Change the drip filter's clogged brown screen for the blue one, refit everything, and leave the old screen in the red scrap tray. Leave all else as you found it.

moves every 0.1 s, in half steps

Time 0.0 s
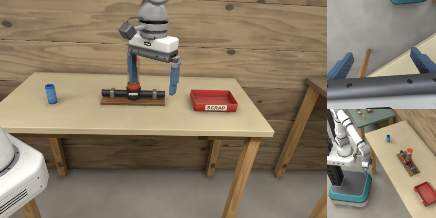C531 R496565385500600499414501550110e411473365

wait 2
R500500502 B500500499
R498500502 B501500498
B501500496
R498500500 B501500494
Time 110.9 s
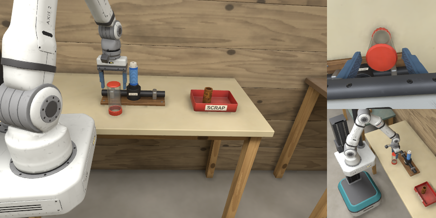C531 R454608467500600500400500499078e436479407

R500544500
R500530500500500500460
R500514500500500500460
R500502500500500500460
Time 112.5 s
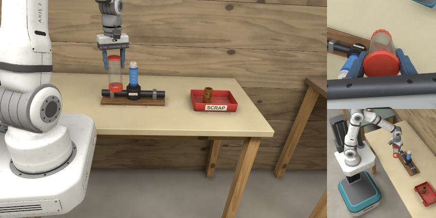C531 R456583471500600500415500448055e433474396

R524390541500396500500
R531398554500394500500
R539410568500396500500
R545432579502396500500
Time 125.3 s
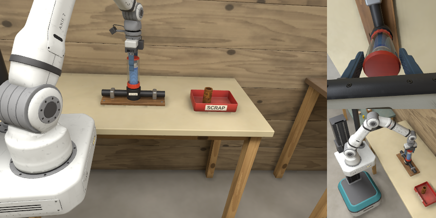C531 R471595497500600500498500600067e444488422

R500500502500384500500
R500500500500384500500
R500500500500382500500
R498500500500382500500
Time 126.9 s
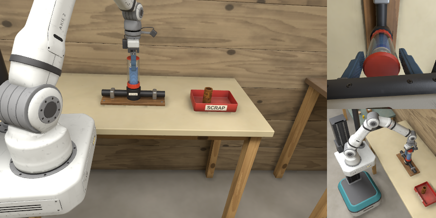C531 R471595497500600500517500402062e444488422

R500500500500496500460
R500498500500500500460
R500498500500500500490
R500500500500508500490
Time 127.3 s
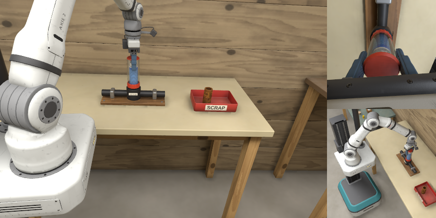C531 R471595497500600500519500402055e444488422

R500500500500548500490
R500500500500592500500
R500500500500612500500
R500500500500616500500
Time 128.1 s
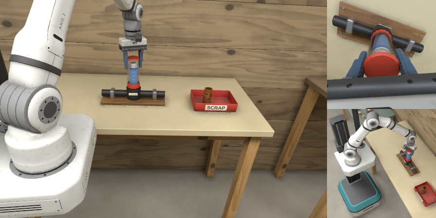C531 R471595497500600500406500465055e444488422

R500500502498616500500
R500500502498616502500
R502500502498618502500
R502500502498618502500
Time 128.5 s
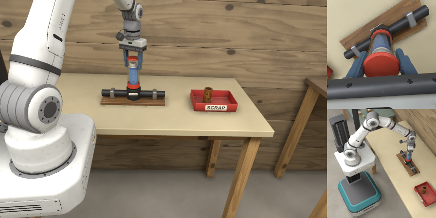C531 R470596497501600500412500548055e444488422

R502500502498616502500
R502500500500616502500
R502500500500618502500
R502500500500618502500
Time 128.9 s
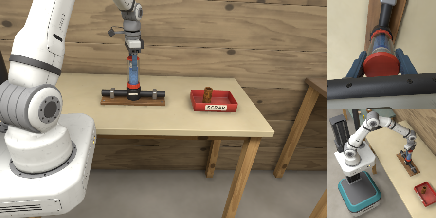C531 R470596497501600500479500598055e444488422

R502500500500616502500
R502500500500616502500
R502500500500618502500
R502500500500618502500
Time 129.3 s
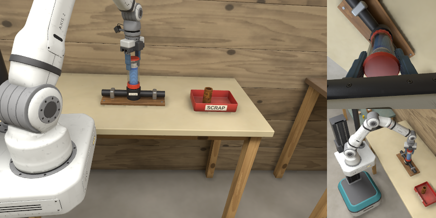C531 R470596497501600500551500586055e444488422

R502500498500616502500
R502500498500608502500
R502500498500570502500
hold
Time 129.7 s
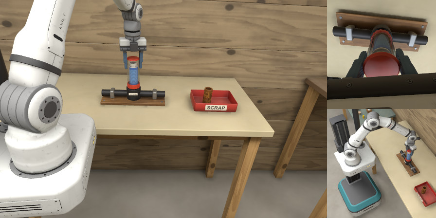C531 R470596497501600500598499521055e444488422

hold
R500500498500500502500
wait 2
R500500498500500502512
hold
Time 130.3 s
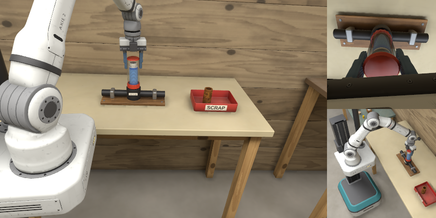C531 R470596497501600500598499518056e444488422

hold
hold
R500500500500492500500
R500498500502452500500
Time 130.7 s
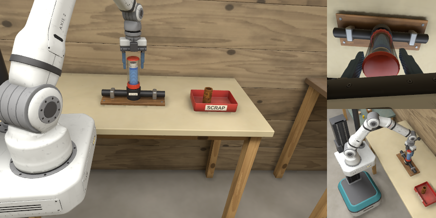C531 R471596497500600500598500521067e444488422

R500498500502410500500
R500500500500388500500
R500500502500384500500
R500500502500384500500
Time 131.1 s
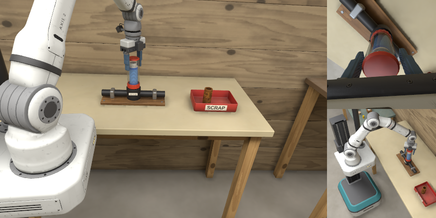C531 R471596497500600500549500587067e444488422

R500500500500384500500
R500500498500384500500
R500500500500384500500
R500498500500384500500
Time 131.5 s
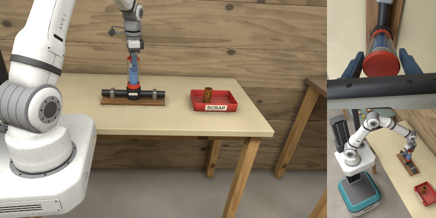C531 R471596497500600500467500594067e444488422

R500500500500384500500
R500500500500384500500
R500500500500384502500
R500500500500384502500
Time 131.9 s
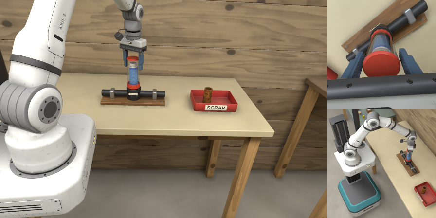C531 R471596497500600500407500538067e444488423

R500500498502384500500
R498500498502384500500
R500498500500384500500
R500498502500384500500
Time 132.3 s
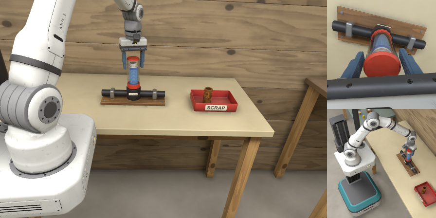C531 R471596497500600500406500465067e444488422

R500500500500384500500
R500500498502384500500
R500500500502384500500
R500500500500384500500
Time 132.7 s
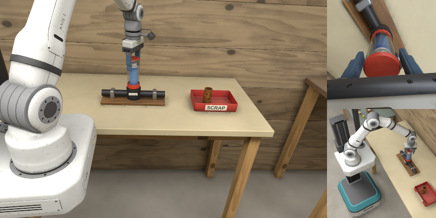C531 R471596497500600500475500403067e444488422

R500500500500384498500
R500500500502384500500
R500498500502392500460
R500498500500432500460
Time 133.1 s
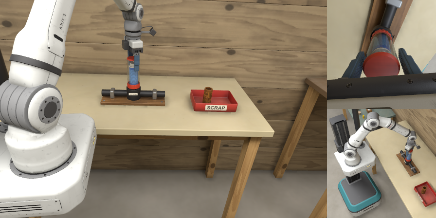C531 R471596497500600500545500411065e444488422

R498500500500474500460
R500500500500496500460
R500500500500508500490
R500500500500548500490
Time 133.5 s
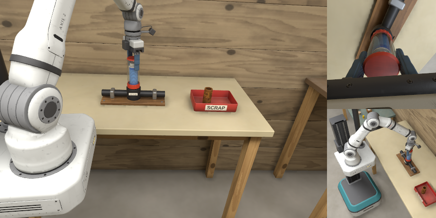C531 R471596497500600500554500416055e444488422

R500500500500592500490
R500502500500612500500
R500502500500616500500
R500500500500616500500
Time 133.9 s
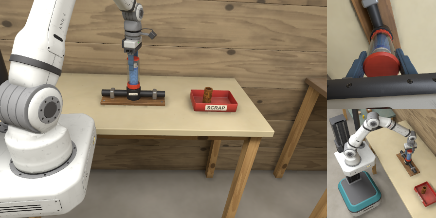C531 R471596497500600500483500401055e444488422

R500500500498616500500
R500500500498616500500
R500500502498616500500
R500500502498616500500
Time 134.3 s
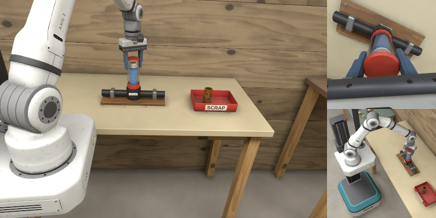C531 R471596497500600500410501457055e444488422

R500500502498616502500
R500500502498616502500
R500500502498616502500
R502500502498616502500
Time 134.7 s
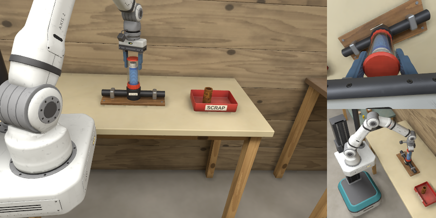C531 R470596497501600500408501540055e444488422

R502500502498616502500
R502500502500616502500
R502500502500616502500
R502500500500616502500
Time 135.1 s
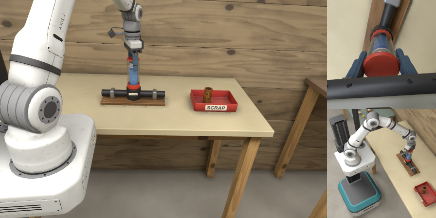C531 R470596497501600500469500595055e444488422

R502500500500616502500
R502500500500616502500
R502500500500616502500
R502500500500616502500
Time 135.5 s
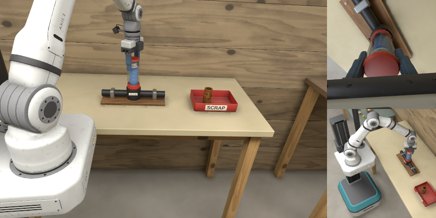C531 R470596497501600500551500586055e444488422

R502500500500616502500
R502500500500618502500
R500500500500614502500
R502500498498576500500
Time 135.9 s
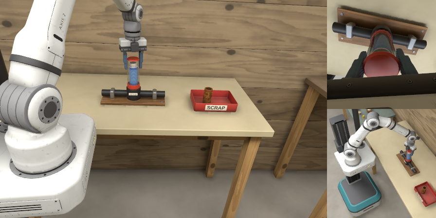C531 R470596497500600501596499527056e444488422

R502500498498534500500
hold
hold
R500500500500504502511
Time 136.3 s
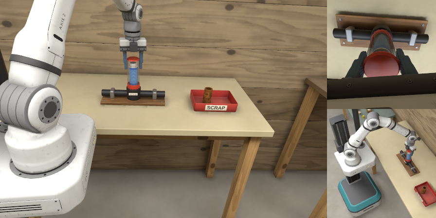C531 R470596497501600500598499520056e444488422

hold
R500500500500502500500
hold
R500496500500500500540
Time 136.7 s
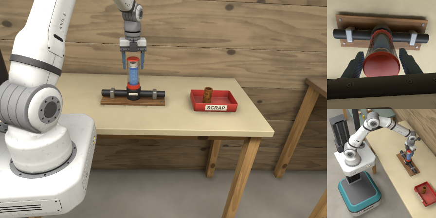C531 R470596497500600500598500519071e444488422

R500472500500500500540
R500444498500500500535
R497422493
R494416485
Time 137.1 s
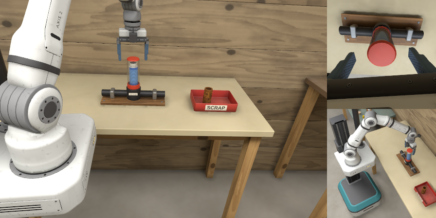C531 R470586497500600500598500519102e442485418

R485418459
R472428428
R465446407
R465464407
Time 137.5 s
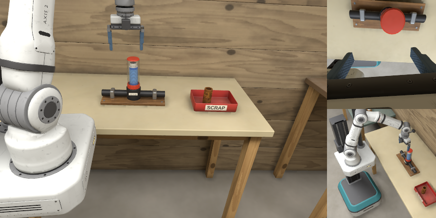C531 R466571484501600500598499519110e437477402

R472480424
R479490446
R489496472
hold
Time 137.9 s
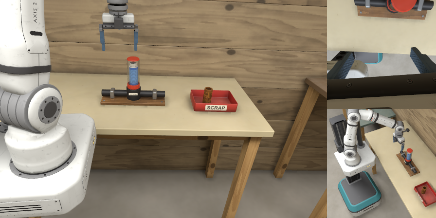C531 R461568471501600500598499519110e432473390

hold
hold
hold
hold
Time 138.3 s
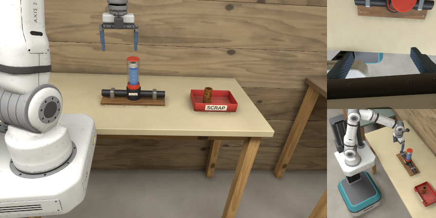C531 R461568471500600500598500519110e432473390

hold
hold
hold
hold
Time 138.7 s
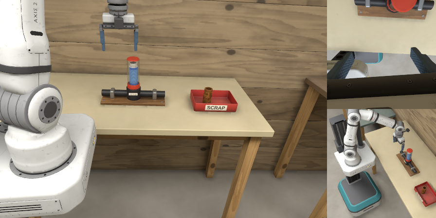C531 R461568471500600500598500519110e432473390

done
